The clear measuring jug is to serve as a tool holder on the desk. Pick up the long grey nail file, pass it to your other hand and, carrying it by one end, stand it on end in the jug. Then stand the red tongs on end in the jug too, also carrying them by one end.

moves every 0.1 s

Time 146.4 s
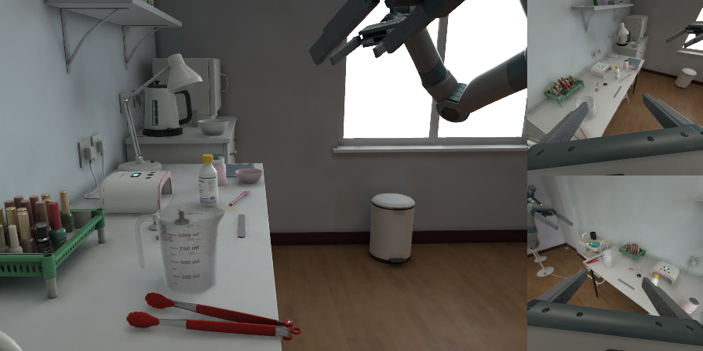C514 R557497546435542437436513575128e653531611 L534496417458553574583489555128e583533330

R501499500 L501499500
R501502500 L501501500
R501507500e500509500 L502507500e500508500
R502516500e500518500 L502516500e500517500
R502526501e501527500 L502526500e501526500
R502533501e503533499 L501533500e502533501
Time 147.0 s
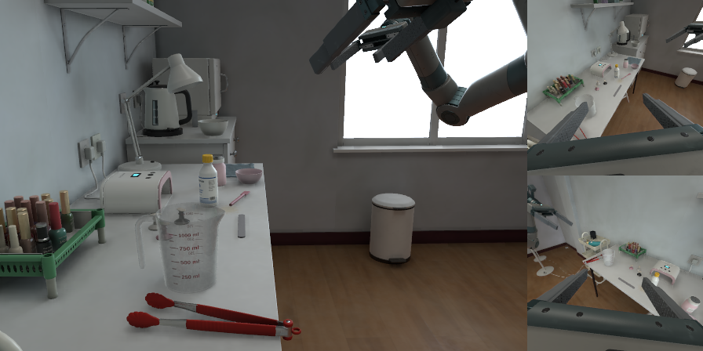C514 R558501546435543437436513575128e653535611 L534500417458553574583489555128e583537331

R501534501e503534499 L501534501e502535501
R501532500e501532499 L501531501e501532501
R501529500e500530499 L501529500e500530500
R501528500e499529500 L501527500e499528500
R501528500e500529500 L501528500e500528500
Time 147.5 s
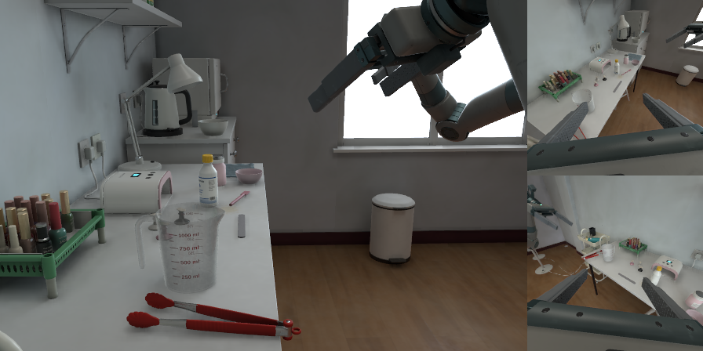C514 R557514546435543437436513575128e654547611 L534513417458553574583489555128e584550331

R501526500e499528500 L502526500e499527499
R502521500e497525501 L502521500e496522498
R502514500e496517501 L502513500e496514498
L501506500
hold
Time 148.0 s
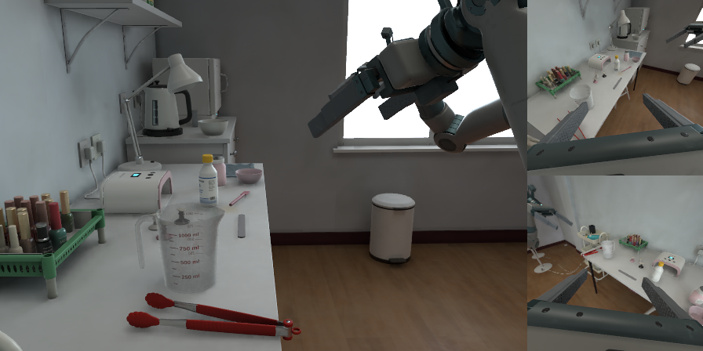C514 R558522546435543437436513575128e653556611 L534520417458553574583489555128e583557330

hold
hold
R499501499500500500460 L501500501500500499460
R496502498501499500460 L499500502501499498460
R490505495501498500460 L497500505502497496460
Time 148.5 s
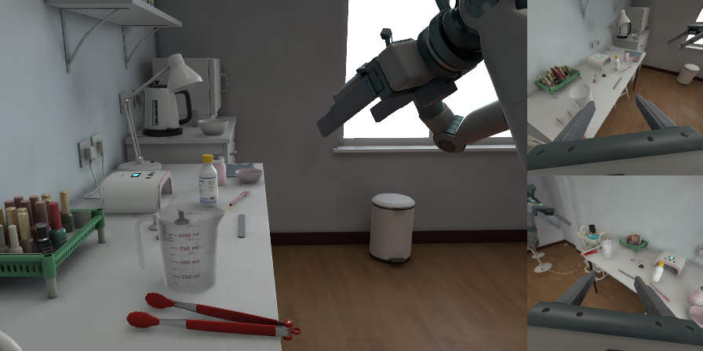C514 R557522546435543437436513575091e653556611 L534521417459554574583488555094e583557330

R483509492502496499464 L494501508503495493461
R473515488503494499500 L490502512504493489500
R466520484504492498500 L487502515506491486500
R459524481505491498500 L484503518507489483500
R455527479506491498500 L482503519508487482500
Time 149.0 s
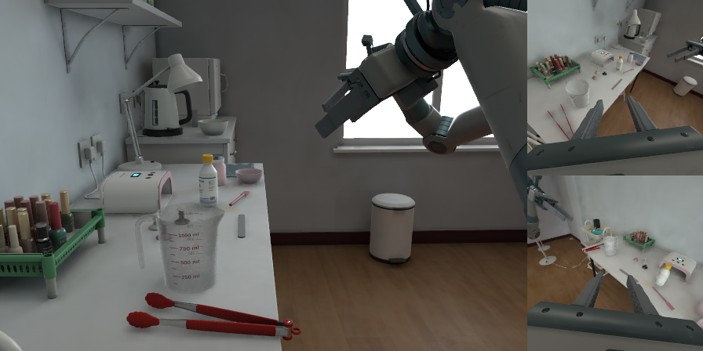C514 R545529541442547433429511569055e643556607 L529522423460556573573471562055e581553329

R454528478506491498500 L481503520508487481500
R453530478506490499500 L481503520508486480500
R454530478506490499500 L481504521508486480500
R454531478506490499500 L481504521508486480500
R455532478507490499500 L481504521508486481500
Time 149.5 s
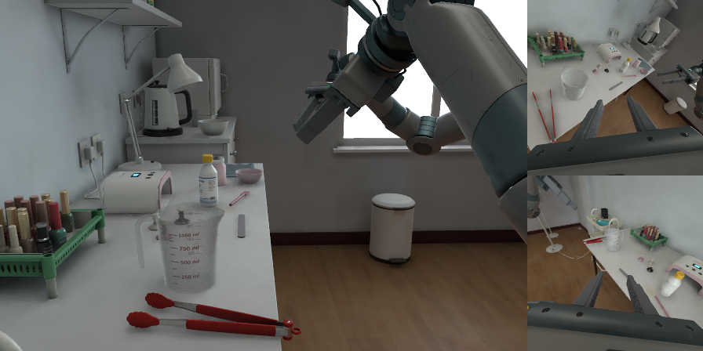C514 R526541532453554430420508560055e626555597 L521524430462559572549447569055e576543327

R455533478507490499500 L481504521508486481500
R456534478507490499500 L482504521508485481500
R456535478507490499500 L482504521508485481500
R458536478507490499500 L482504521508485481500
R459537478507490500500 L482504522507485481500
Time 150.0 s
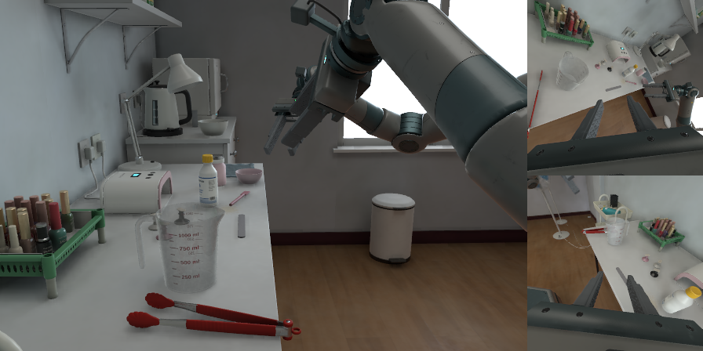C514 R509555523464561429412505548055e610551585 L513526439464561571519431570055e570531327

R461540478506490500500 L481505521507485481500
R463542478506490500500 L482505522507485481500
R466544479506491500500 L482506521507485481500
R468545479507491500500 L482506521507485481500
R473546480506492500500 L483505520507485482500
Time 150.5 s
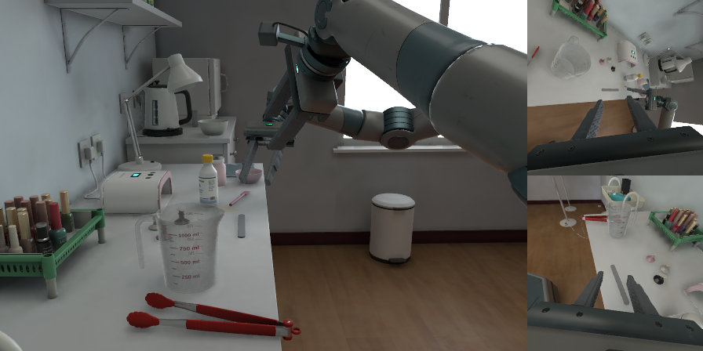C514 R494572515475566429406502535055e596545569 L505528447466564569486424563055e564516328

R477545481505493501500 L484504519506486483500
R483540484504495501500 L486504517505488485500
R488534488503497501500 L489503514504490488500
R493524492 L493502510503493492500
R497515495 L496500507502495495500
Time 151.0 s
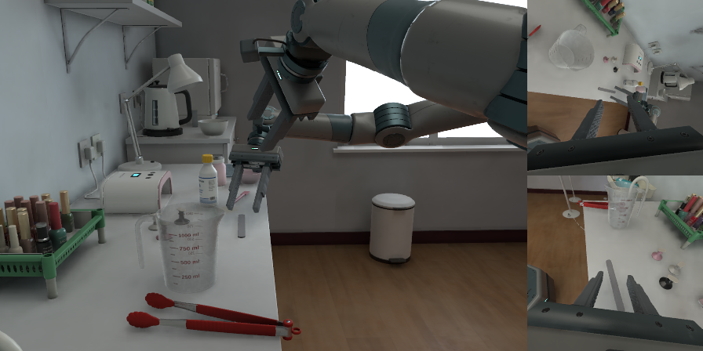C514 R488585509479569431404500530055e588541555 L500530452467565568465425556055e559502331

R499508497501500500500
hold
hold
hold
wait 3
R503498500 L502499500
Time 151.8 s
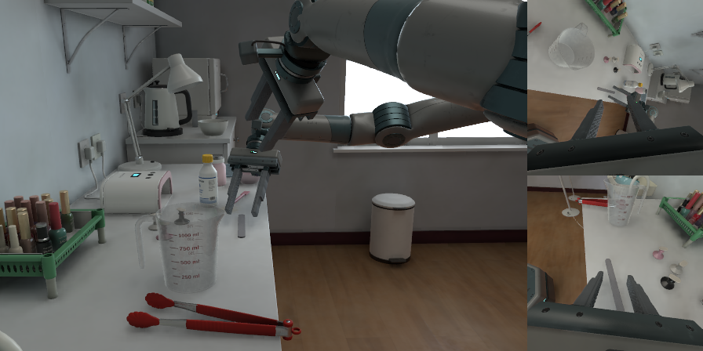C514 R488587509479569431404500530055e587540553 L499530453467566568462425554055e558501332

R504497500 L503498500
hold
hold
hold
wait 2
R501501500
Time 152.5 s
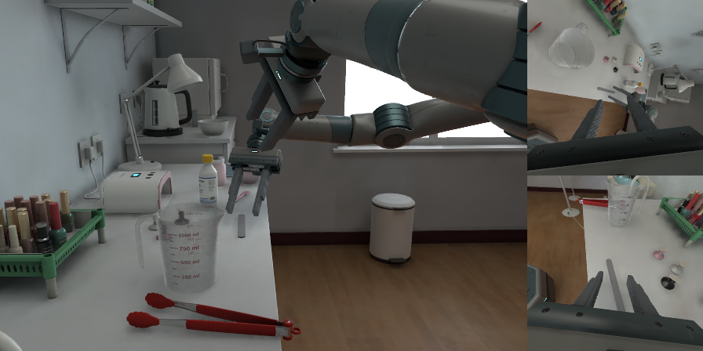C514 R488587509479569431404500530055e588541554 L500530453467566568462425554055e558501332

R501503500
R501505500
R501505501
R501505500
R500505500
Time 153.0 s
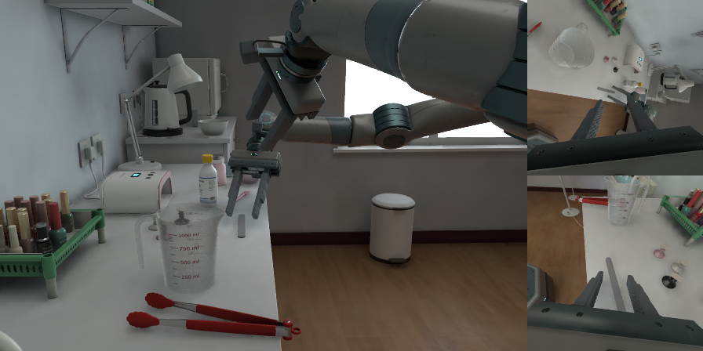C514 R488589509479569431404500530055e588541553 L500530453467566568462425554055e558501332

R500505500
R500506500
R501506500
R502506500
R502506500
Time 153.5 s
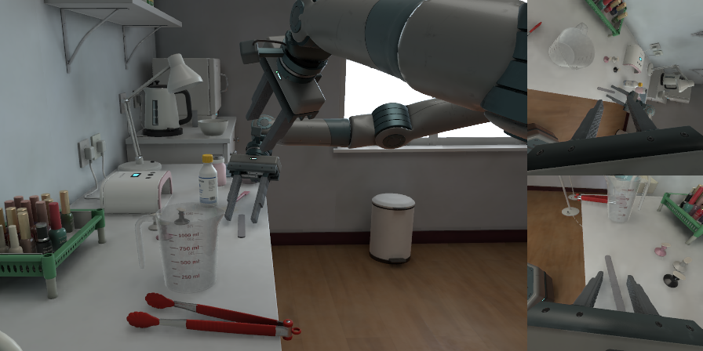C514 R487592509479569431404500529055e587541551 L500530453467566568462425554055e558501332

R502507500
R502507500
R502507500
R502499500
hold
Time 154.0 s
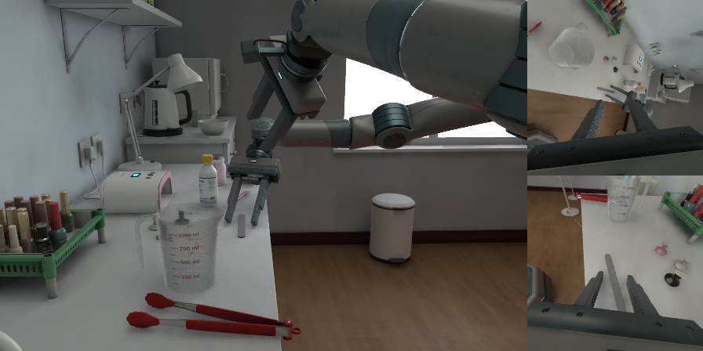C514 R487593509479569431404500530055e587540550 L500530453467565568462425554055e558501332

hold
hold
hold
hold
R502499500500499500460
R502499500500499500460
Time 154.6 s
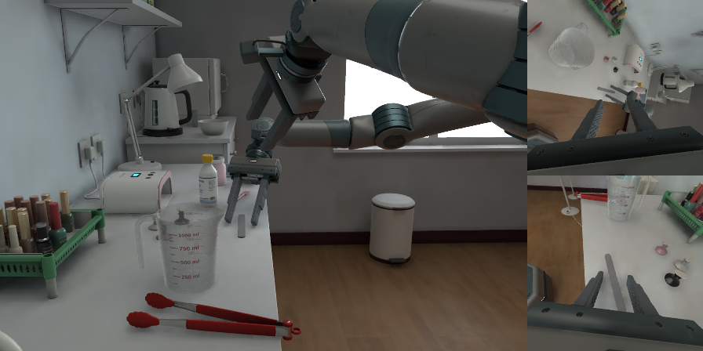C514 R487593509479569431404500529053e587541550 L500530453467566568462425554055e558501332

R502499500500500500460
R503499500500500500478
hold
hold
R502499500
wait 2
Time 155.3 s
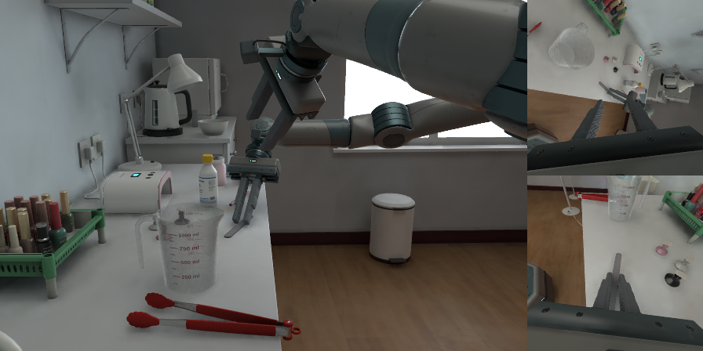C514 R487593509479569431404500529016e586540550 L500530453467566568462425554055e558501332

R502495500500500501500 L500499501500499499500
R502489499500500502500 L499500503501498498500
R502476498500500505500 L496501506502496495500
R502463496500499508500 L494503510503493492500
R502447493500499513500 L490504514504490488500
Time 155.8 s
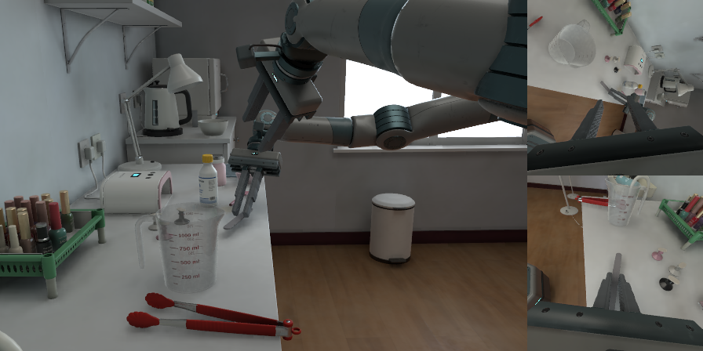C514 R487586508476569432404495529016e588542554 L498531455468566568455426551055e557498333

R502437489501498518500 L487506517504487485500
R503430483502498522500 L485507520505485484500
R504428477504498524500 L485509521505484483500
R505430472505499525500e510505517 L485511522505484483500
R506434469506499525500 L485511522505485484500
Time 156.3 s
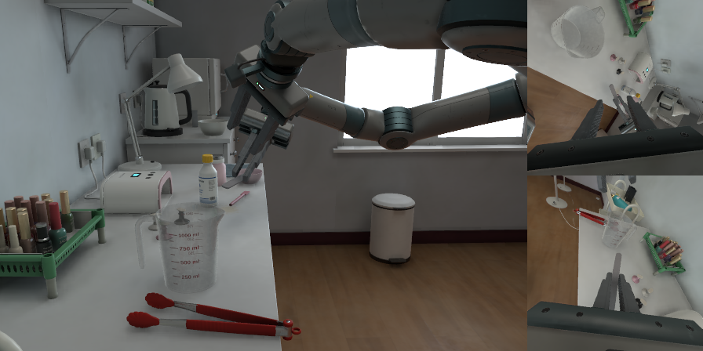C514 R488561501458563434410466526016e594544566 L492535463470569566431436535055e551485341

R507443469507500523500 L487512521505487486500
R506453471506500519500 L489512519504490489500
R506466478505500514500 L492510515503493493500
R504478485503500509500 L494507511501496496500
R503488492
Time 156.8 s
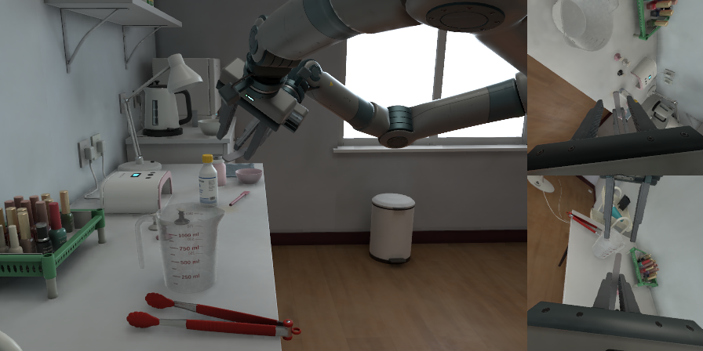C514 R489546491445557439419446523016e595544568 L488539469471570566420444524055e546478349

R502494496
L501500501
hold
hold
hold
L501500502
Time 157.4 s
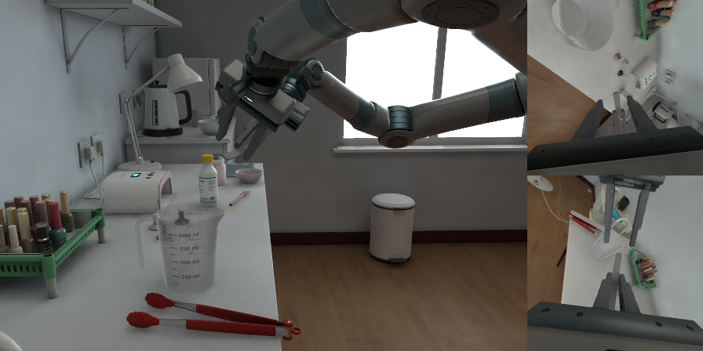C514 R489545491444556439420445523016e595544568 L487539469471570565420445524055e545477350

L499503504
L497508509
L494514513500499500500
L493518517
L492519517
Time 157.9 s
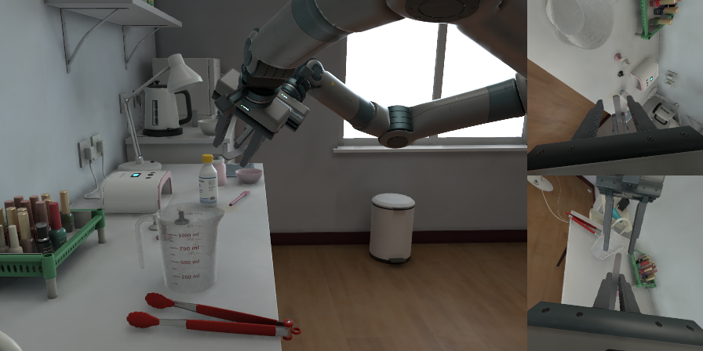C514 R489545491444556439420445523016e595544568 L485544473471570565420445523055e543476355

L494515515
L496510510501500500500
L498505506
Le496505502
hold
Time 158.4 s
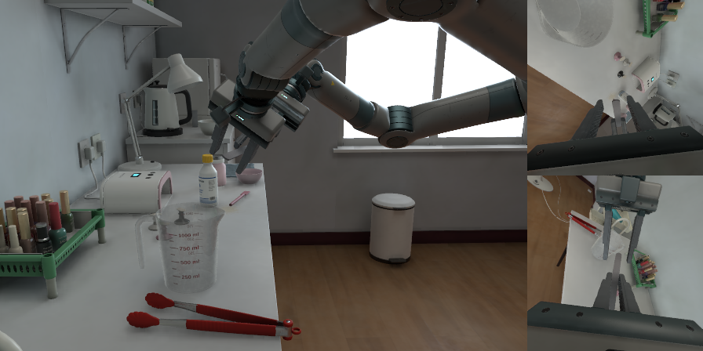C514 R489545491444556439420445523016e595544568 L483548477471569566420445523055e539475359

L502499500500500500460
L502499500500500500460
L502499500500500500460
L502499501500500500483
R501498501500501501500
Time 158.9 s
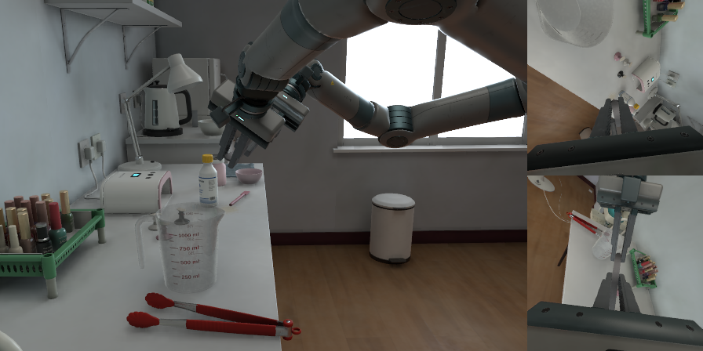C514 R490545491445557439419445522016e595543568 L483548477471569566420445523016e539475359

hold
R501498500500501501539 L502499500
hold
hold
R501499500
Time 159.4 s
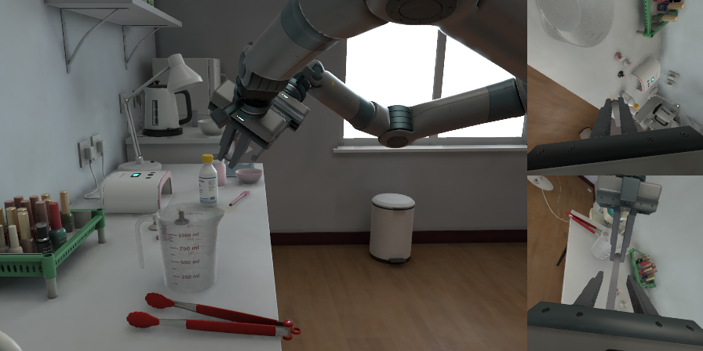C514 R489545491444556439420444522055e595543568 L483548477471569566420445522016e539476359

hold
R503498502 L501498499499500501500
R507496504 L499496497499500503500
R514492508 L496494492498501506500
R522488513 L494491487496502509500
R531483519 L490488480494504513500
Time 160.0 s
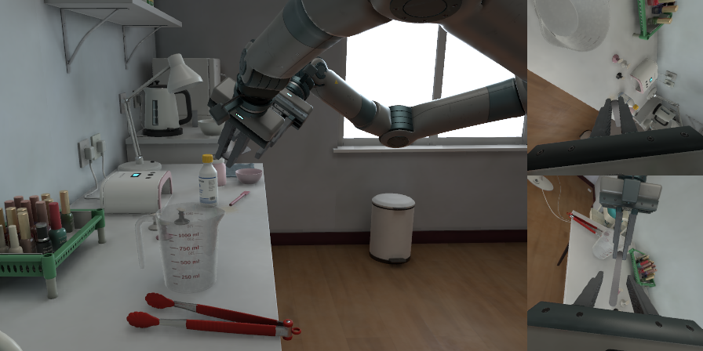C514 R492543493444556440420444523055e597544571 L482547475468569565422442524016e540475358

R539480522 L487484476492505517500
R543478526 L485481471490506519500
R545478526 L484478469488506521500
R541479524e520499527 L484477468486506522500
R536481521e517499522 L485476468485506522500
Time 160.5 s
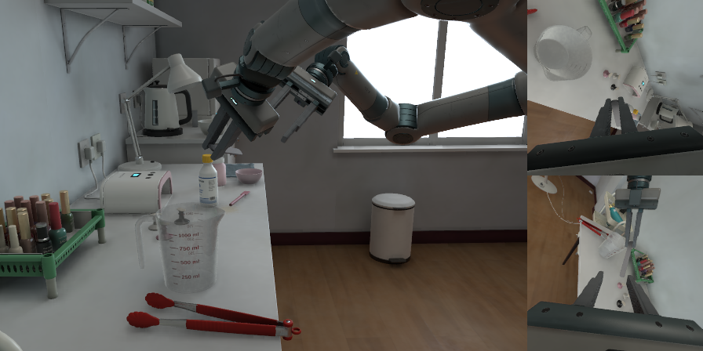C514 R506536501443556440420444523055e605543583 L477541465458568560439430536016e545475351

R526486515 L486476469484506521500
R518491510 L487475471483505520500
L488476472482505519500
L490476474481505518500
R503498501 L491477476479505517500
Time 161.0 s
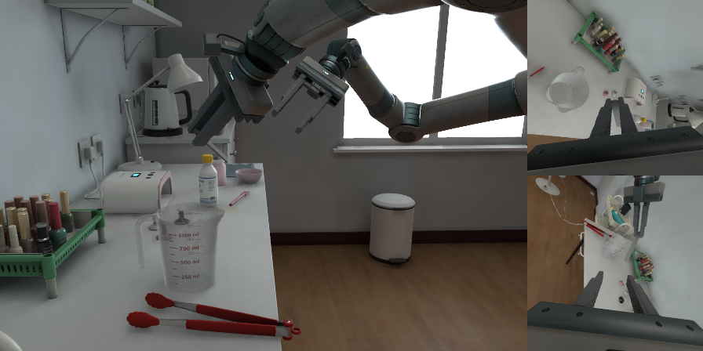C514 R514532506444556439420444523055e608543587 L471531452442566547464427558016e550474346

L492478478479505517500
L493479480478505516500e503485505
L493481481478505515500e503483507
L494483483477505513500e501479511
L494485485476505512500
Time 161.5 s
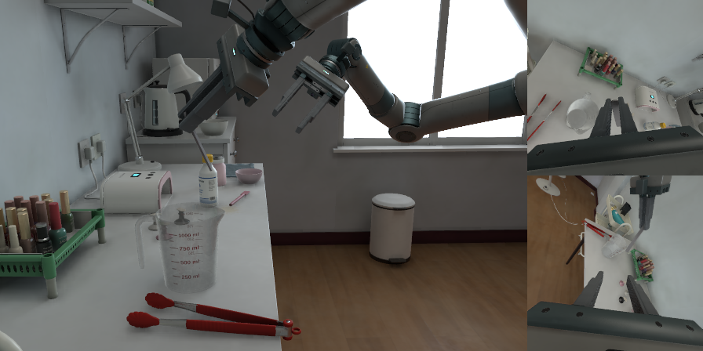C514 R514532506444556439420444523055e608543588 L467524444431565533483442580016e553468347

L494487487476505511500
L494490489475505511500
L493493490475504509500
L493496492475504508500
L493499493475504506500
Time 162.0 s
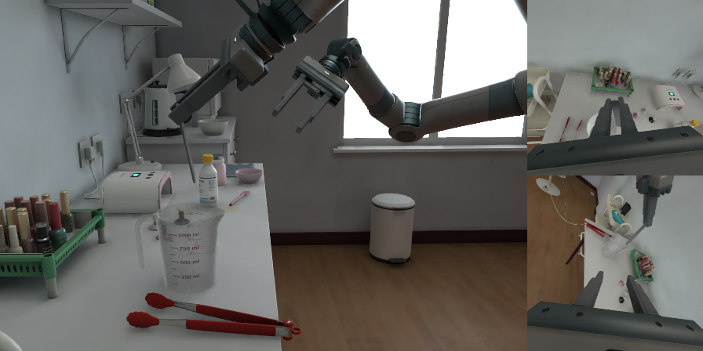C514 R514532506444556439420444523055e609543587 L464521440424563516495470595016e552458355

L494502495476504505500
L494503496479503504500
L495503497483502503500
L497503498488502502500
L499502499492501501500
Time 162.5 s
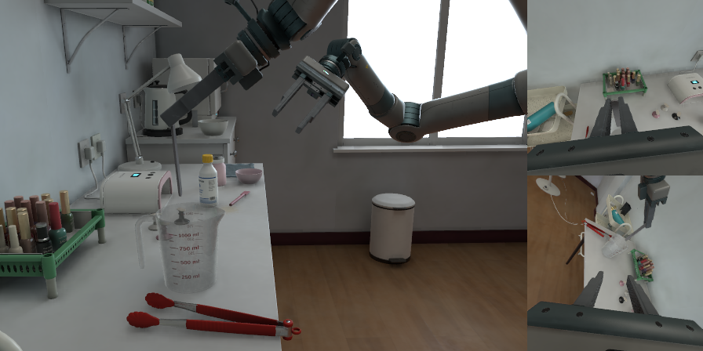C514 R514532506444556439420444523055e608543587 L462522438422562503500495600016e550449365

hold
hold
hold
hold
L501502500
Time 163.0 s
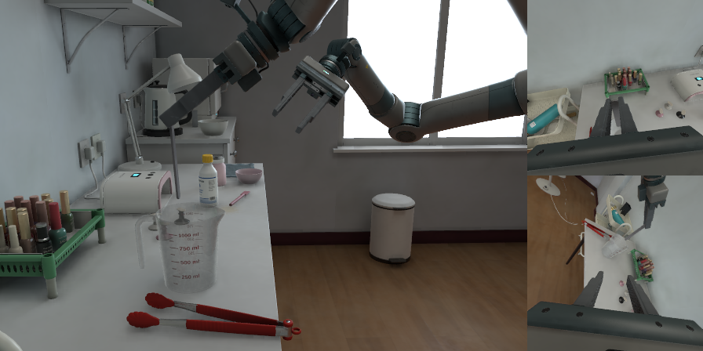C514 R514532506444556439420444523055e608543587 L461523438421562501501500600016e550449367

L501507500
L500519500
L499530500
L498543500e480521508
L497552500e477526509
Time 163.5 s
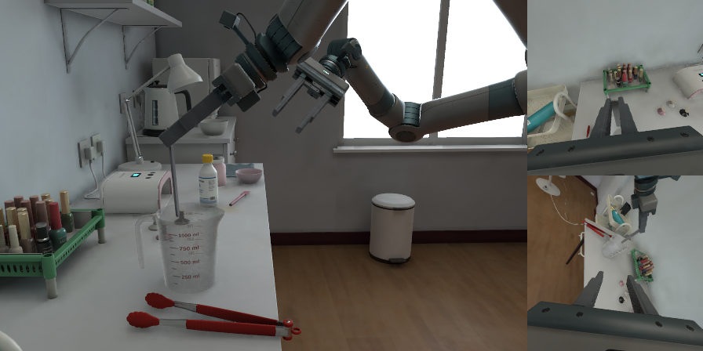C514 R514532506444556439420444523055e608543587 L461533438421562500500500600016e546452368

L497558500e475529509
L497559500e474532510
L498555500e476531510
L499549500e479528509
L500539500e483523508
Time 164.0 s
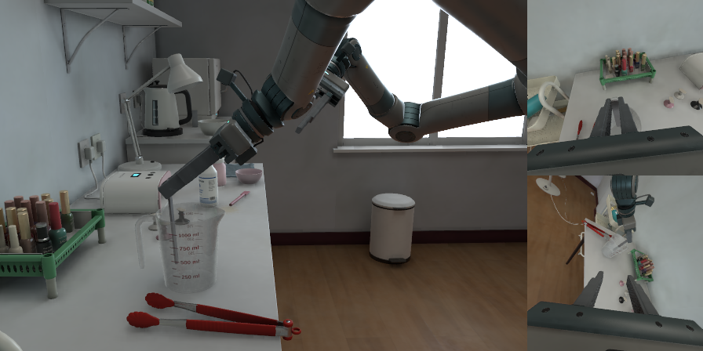C514 R514532506444556439420444523055e608543587 L459555438421562500500500600016e537464371

L501528500e487519507
L501517500e492512505
L501509500500501500514e495507504
L501504500
hold
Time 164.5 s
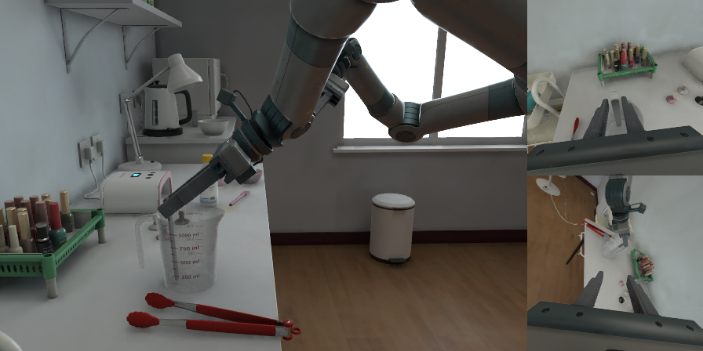C514 R514532506444556439420444523055e608543588 L459561438421562501501500600030e534468373

hold
hold
hold
L503496500
L505492499
L509486498500501499500
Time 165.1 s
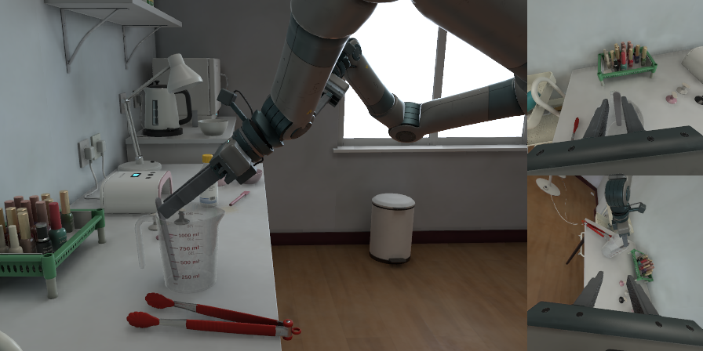C514 R514532506444556439420444523055e609543588 L459561438421562501501500600030e534468372

L514479495500503498500
L521474492500506495500
L528470488499510492540
L534472482498513489500e540480459
L539475477498516486500e547479456
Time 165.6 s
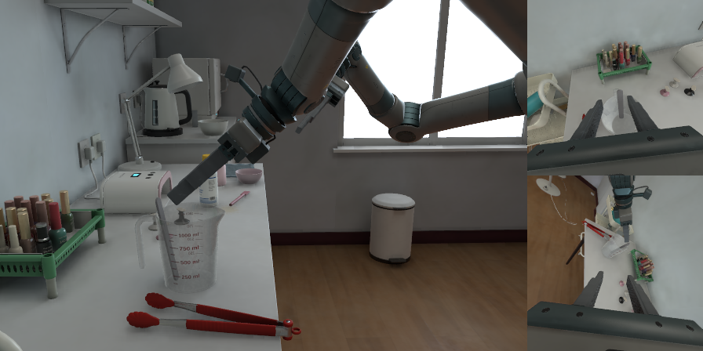C514 R514532506444556439420444523055e608543587 L467552434426567507510500599069e544463361

L543483471497518485500e551481456
L547490466497518485500e552482459
L550500460497516486500e552485462
L551509456497514488500e549488467
L550520453497509491500e545495469
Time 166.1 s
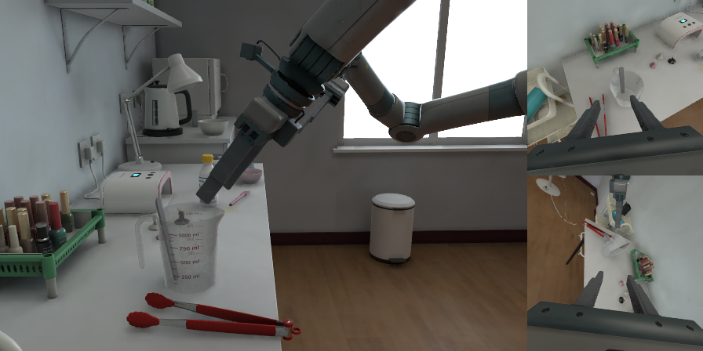C514 R514532506444556439420444523055e608543588 L484549421443580520532500595070e564457344

L548530452e539504470
L544541454499498498500e531521467
L540549458500493502500e523537465
L534554466501489505500e513552466
L528555474501488507500e503558472
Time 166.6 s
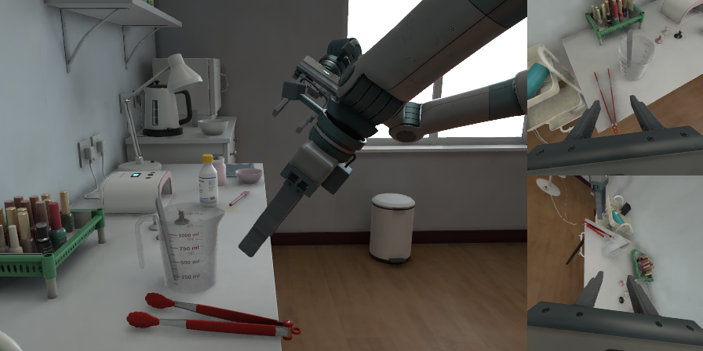C514 R514532506444556439420444523055e608543587 L500564404445581518531500595070e578465331

L520549483501488507500
L515541489501490506500
L510530494501493504500
L507520497
hold
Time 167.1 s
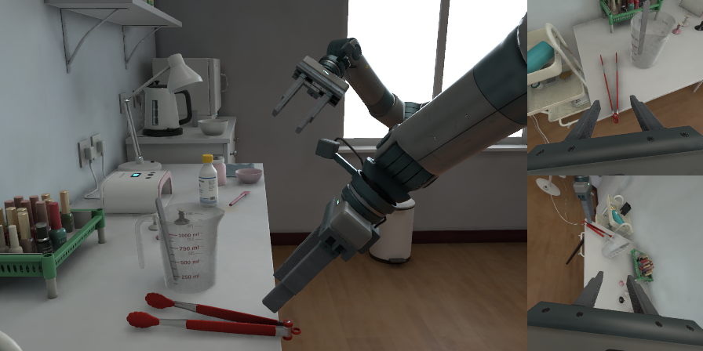C514 R514532506444556439420444523055e609543588 L506580399437577513520500598070e576482325

hold
hold
hold
L501502500
L501505500
L500512500
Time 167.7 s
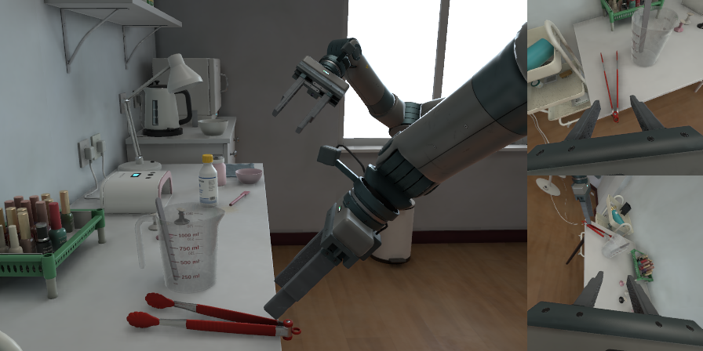C514 R514532506444556439420444523055e609543588 L506582399437577512519500598070e575483325

L499519499
L499524499
L500526499
L500521500
L500515499
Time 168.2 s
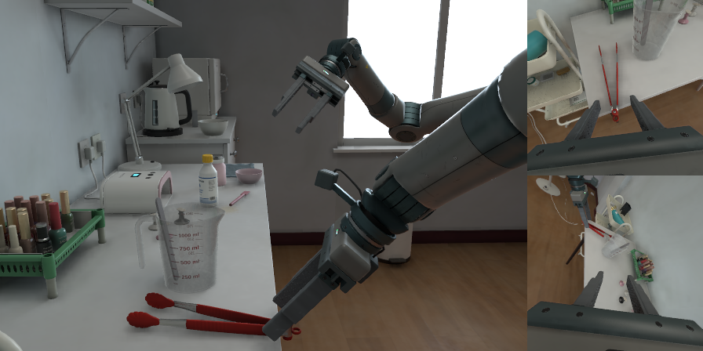C514 R514532506444556439420444523055e608543587 L506591398437577512519500598070e572490325

hold
hold
hold
L501499500500500500460
L501499500500500500460
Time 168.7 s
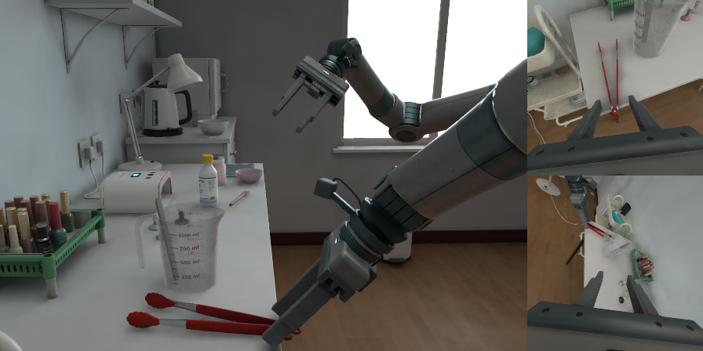C514 R514532506444556439420444523055e609543588 L505593398437577512519500598049e571491325

L501499500500500500460
L501498500500500501470
hold
hold
hold
L500496500
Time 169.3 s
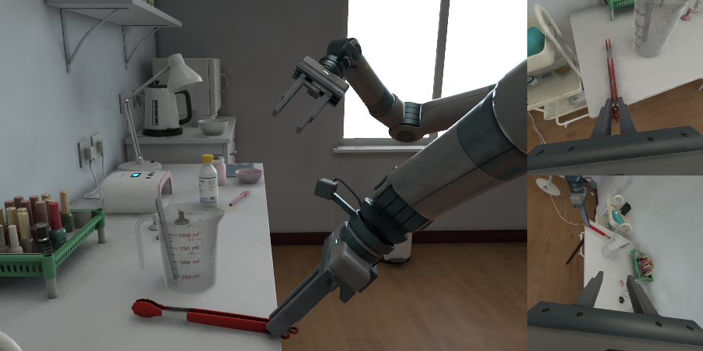C514 R514532506444556439420444523055e609543588 L506593398437577512519500598014e571491325

L500494499499501501500
L499490496497503502500
L498486491495505503500
L496482485492508504500
L494480479489511505500
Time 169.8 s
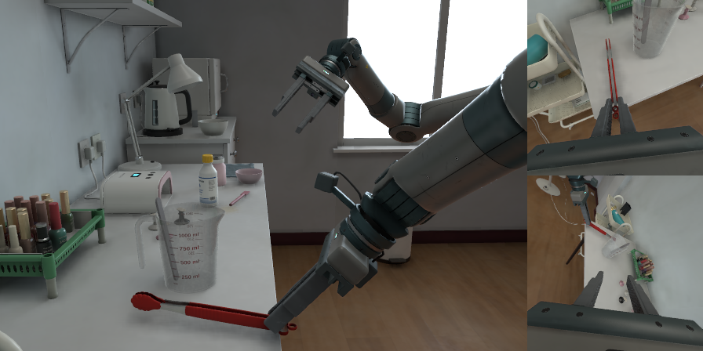C514 R514532506444556439420444523055e609543588 L505590396436576512524504597014e573487325

L492478474486514506500
L491477471484516507500e521474497
L489476470483517508500e523478496
L488475470482517508500e524481495
L486473471482517508500e523483496
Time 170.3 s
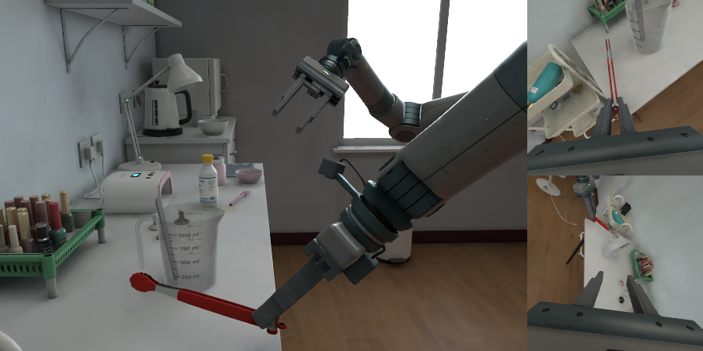C514 R514532506444556439420444523055e609543588 L501582385433573510542526587014e581477324

L485471473481517507500e523485496
L484469475481517507500e523487496
L484467477481517507500e522488496
L483464479481517508500e521488497
L483463482480517508500e518489498
